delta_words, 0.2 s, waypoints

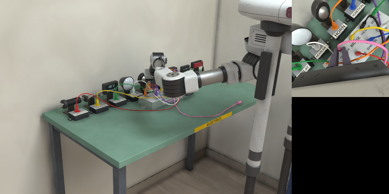R 50 642 1799, -6 82 57, 100 0 10, 12. Base. Camera 732, 0 37 93, 100 -1 0

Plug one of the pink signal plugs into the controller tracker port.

R down 10 tipaway 0 close 12 B500500500
